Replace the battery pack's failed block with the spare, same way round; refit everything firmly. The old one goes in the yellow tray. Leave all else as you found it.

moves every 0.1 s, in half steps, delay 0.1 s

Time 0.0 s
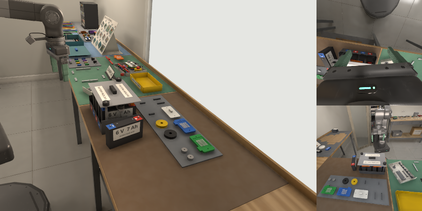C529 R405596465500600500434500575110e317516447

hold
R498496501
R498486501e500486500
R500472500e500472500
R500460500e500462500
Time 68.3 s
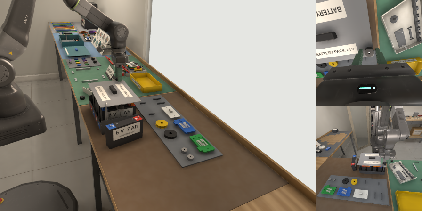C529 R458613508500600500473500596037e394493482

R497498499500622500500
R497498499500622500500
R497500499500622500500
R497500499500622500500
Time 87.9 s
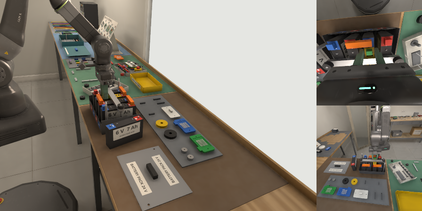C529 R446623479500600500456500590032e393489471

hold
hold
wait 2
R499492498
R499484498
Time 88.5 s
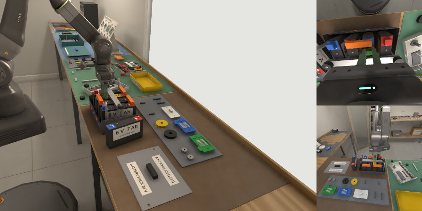C529 R446623479500600500456500590017e393489471

R497476499
R498476501
R498468501
R498462501
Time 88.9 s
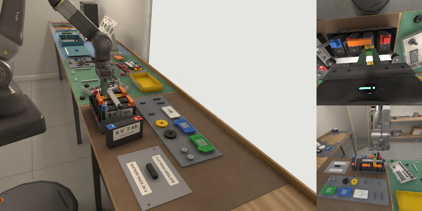C529 R446619479500600500456500590017e390488470

R497472499
hold
hold
hold
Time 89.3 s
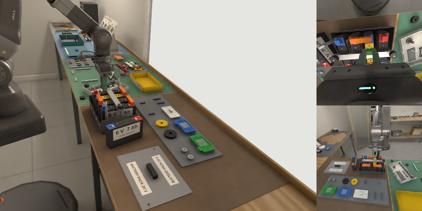C529 R446614478500600500456500590017e386486468

R514488480500508500500
R531478455500516500500
R550482430500526500500
R565490412500536500500
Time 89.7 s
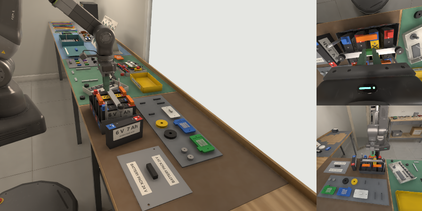C529 R451612472500600500463500593017e387486466

R572498403500546500500
R572500401500550500500
R572500401497552499500
R572500401497554499500
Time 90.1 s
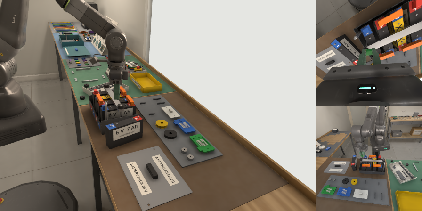C529 R466611452500600501496499600017e397489459

R572504403499556498500
R571510404499556498500
R567524407500554500500
R565542412500554500500
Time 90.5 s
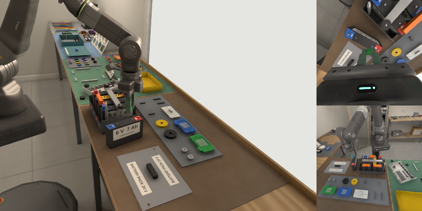C529 R482613431500600500537500593017e410496450

R556566424497550499500
R545586440497546499500
R527600463499538498500
R512602481499530498500
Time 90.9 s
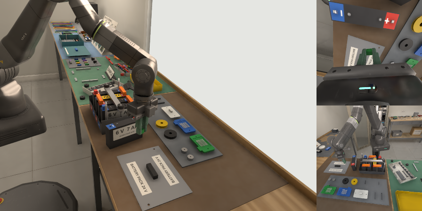C529 R494629416499600500567500574017e425509441

R502582493499518498500
R500558500
R499536503
R496524501
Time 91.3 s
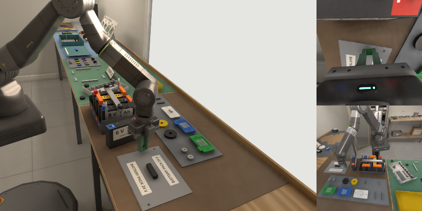C529 R495645414500600500575500566017e434520439

R496510501
hold
R498500501
hold
R498500501500500500515
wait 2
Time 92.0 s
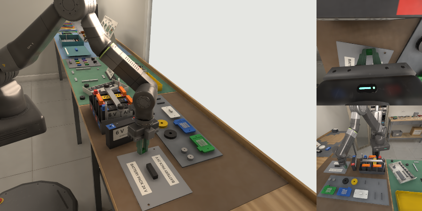C529 R495647414500600500575500566017e436521439

hold
hold
hold
R498492501
R498466501500502500500
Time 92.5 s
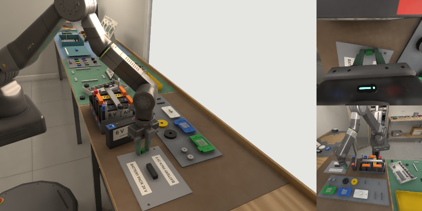C529 R495648414500600500575500566032e436522439

R496434501
R493404504499504498500
R487390511500508500500
R476386523500508500500
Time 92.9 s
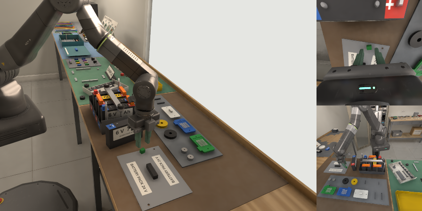C529 R495635415500600500576500565032e430514440

R462394536500508500500
R445410555500510500500
R433430570500510500500
R424454579501510502500
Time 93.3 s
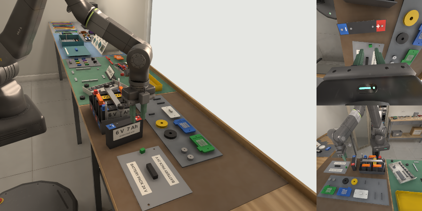C529 R488613422501600500580500559032e415500445

R419474585501510502500
R418488587500510500500
R416496588502510499500
R414500587502510499500
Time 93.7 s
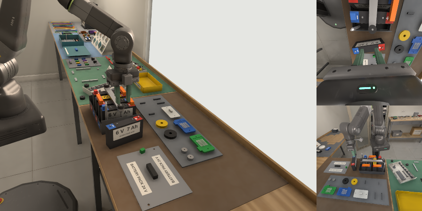C529 R471607440500600499585500553032e399490453

R414502587501510502500
R416508588501508502500
R421516584500506500500
R434528567502506499500
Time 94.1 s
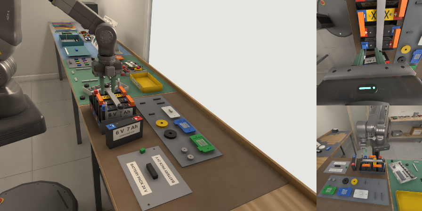C529 R453608459500600499588500547032e386485459

R453534548
R477524525501502502500
hold
hold
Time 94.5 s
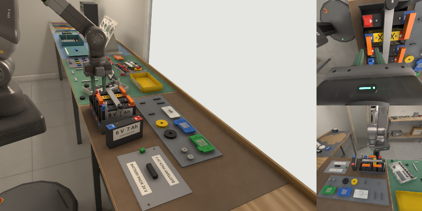C529 R443613470500600499589500545032e383484463

hold
hold
hold
R498526501
R498550501
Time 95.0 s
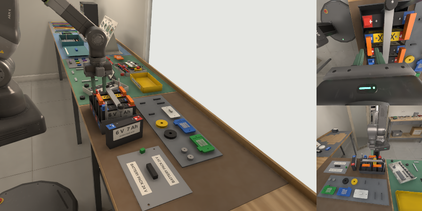C529 R443613470500600500590500544032e383484463

R498550501
R497534499
R497516499
R497504499
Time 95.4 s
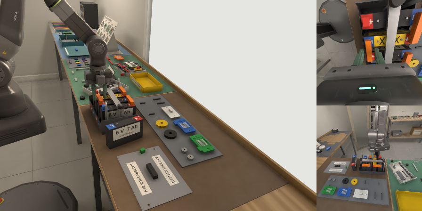C529 R443623470500600500590500544032e391488467

hold
R498498501502500499468
hold
hold
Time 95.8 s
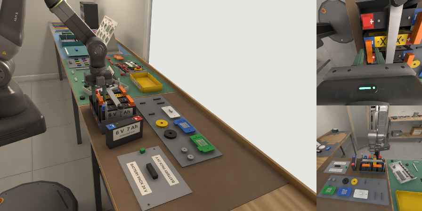C529 R443623470500600500590500544032e391488467

hold
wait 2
R497498499
R497492499
R497484499
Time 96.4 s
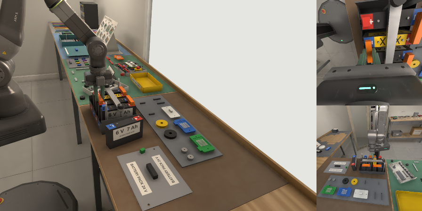C529 R443623470500600500590500544015e391488467

R497476499
R497476499
R498468501
R498462501
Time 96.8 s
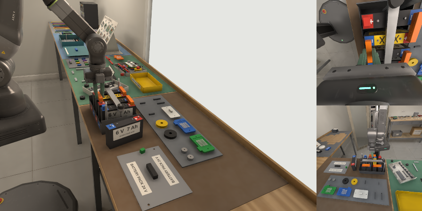C529 R443620469500600500590500544015e388486465

R498474501
hold
R500498500
hold
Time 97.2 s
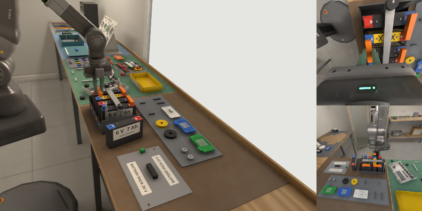C529 R443614470500600500590500544015e384484464

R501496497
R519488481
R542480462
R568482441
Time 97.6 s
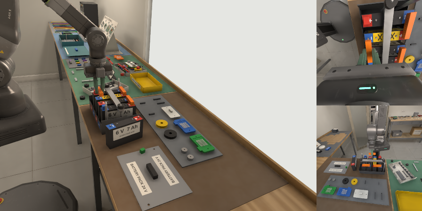C529 R444613468500600500589500545015e384484463

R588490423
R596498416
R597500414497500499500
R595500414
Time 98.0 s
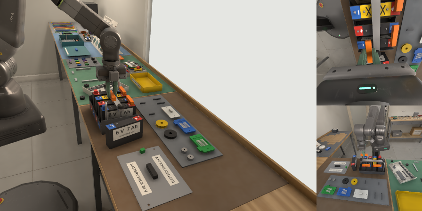C529 R462611453500600501590500544015e395488458

R596500416
R596502416
R596506416
R593518419
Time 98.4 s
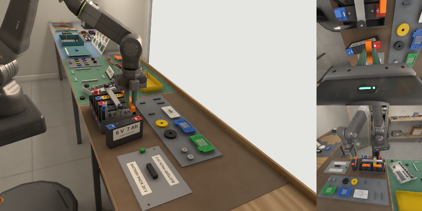C529 R483611435500600500590500545015e411497451

R590534423
R580558432
R567582443
R545600459
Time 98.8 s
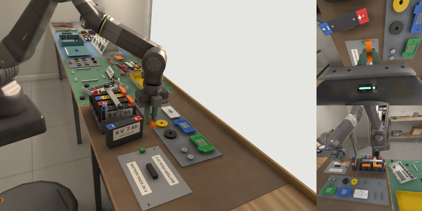C529 R503619418499600500590500544015e428511442

R528608476
R513592489
R503568497
R498540501
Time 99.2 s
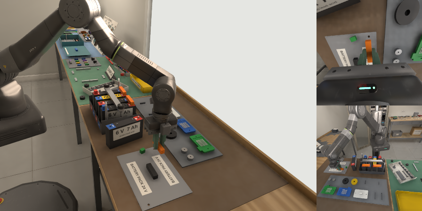C529 R510641412500600500590500544015e440527438

R496526501
R498512501
hold
hold
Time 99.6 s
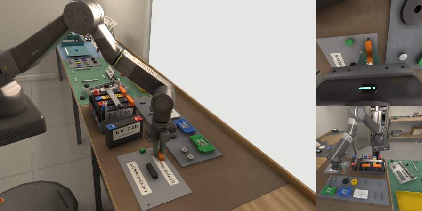C529 R510647412500600500590500544015e442531438

R496502501500500500517
hold
hold
hold
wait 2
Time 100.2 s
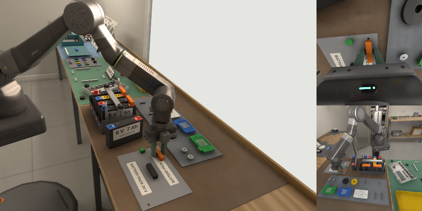C529 R510648412500600500590500545032e442531438

R498492501
R498466501
R496436506
R489410517
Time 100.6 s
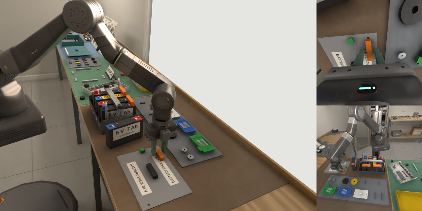C529 R510643412500600500590500544032e441530438

R482396527
R471398546
R463412564
R452432582
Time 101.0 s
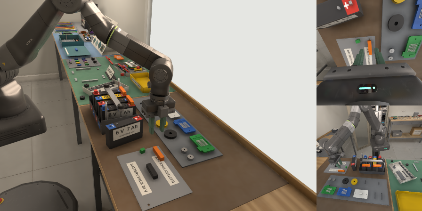C529 R506623419500600500590500545032e432516442

R447452592
R443470600
R442482602
R442488602
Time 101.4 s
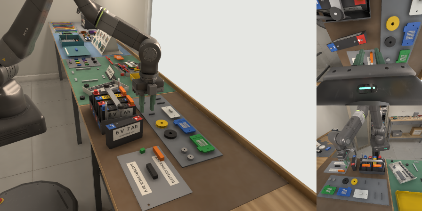C529 R495614439500600500590500545032e420504452

R440492603
R440494603
R440492603
R442492602
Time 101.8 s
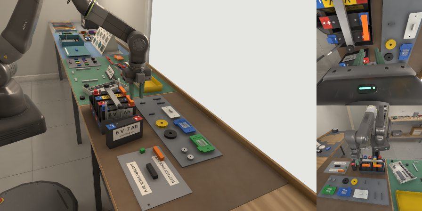C529 R483612462500600500590500544032e411497462

R442494602
R442496602
R443500600
R451506585
